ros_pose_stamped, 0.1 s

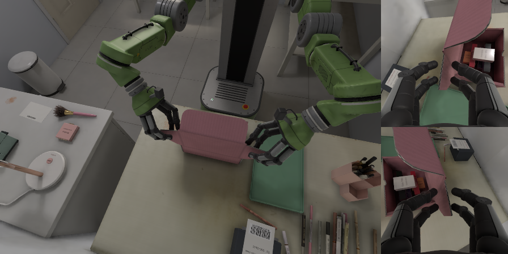R 757 -115 177, 36 62 -70, 93 -25 25, 26, tips 18 -21 147, 18 22 146, -18 21 146, -18 -21 146. L 745 143 177, 40 -60 -69, -92 -29 -27, 26, tips 18 21 147, 18 -21 147, -18 -21 146, -18 21 147. Base. Camera 962 62 691, -41 -21 -89, -31 95 -8
right_pose: {position: {x: 0.7567, y: -0.1148, z: 0.1774}, orientation: {x: -0.702, y: -0.599, z: -0.363, w: 0.129}}
right_gripper: {position: 0.0264}
right_thumb: {thumb_x: 0.0184, thumb_y: -0.0209, thumb_z: 0.1466}
right_index: {index_x: 0.0184, index_y: 0.0215, index_z: 0.1462}
right_middle: {middle_x: -0.0184, middle_y: 0.0208, middle_z: 0.1464}
right_ring: {ring_x: -0.0184, ring_y: -0.0207, ring_z: 0.1464}
left_pose: {position: {x: 0.7452, y: 0.1432, z: 0.1773}, orientation: {x: 0.711, y: -0.583, z: 0.375, w: 0.118}}
left_gripper: {position: 0.0261}
left_thumb: {thumb_x: 0.0184, thumb_y: 0.0211, thumb_z: 0.1467}
left_index: {index_x: 0.0184, index_y: -0.0210, index_z: 0.1467}
left_middle: {middle_x: -0.0184, middle_y: -0.0211, middle_z: 0.1464}
left_ring: {ring_x: -0.0184, ring_y: 0.0209, ring_z: 0.1467}
base: {forward: 0.0000, left: 0.0000, turn_left: 0.000}

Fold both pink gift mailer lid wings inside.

right_pose: {position: {x: 0.7571, y: -0.1150, z: 0.1773}, orientation: {x: -0.702, y: -0.599, z: -0.363, w: 0.129}}
right_gripper: {position: 0.0254}
right_thumb: {thumb_x: 0.0184, thumb_y: -0.0194, thumb_z: 0.1466}
right_index: {index_x: 0.0184, index_y: 0.0206, index_z: 0.1462}
right_middle: {middle_x: -0.0184, middle_y: 0.0206, middle_z: 0.1464}
right_ring: {ring_x: -0.0184, ring_y: -0.0196, ring_z: 0.1465}
left_pose: {position: {x: 0.7455, y: 0.1435, z: 0.1774}, orientation: {x: 0.712, y: -0.582, z: 0.375, w: 0.118}}
left_gripper: {position: 0.0250}
left_thumb: {thumb_x: 0.0184, thumb_y: 0.0197, thumb_z: 0.1467}
left_index: {index_x: 0.0184, index_y: -0.0196, index_z: 0.1467}
left_middle: {middle_x: -0.0184, middle_y: -0.0201, middle_z: 0.1464}
left_ring: {ring_x: -0.0184, ring_y: 0.0195, ring_z: 0.1467}
base: {forward: -0.0001, left: 0.0000, turn_left: 0.000}
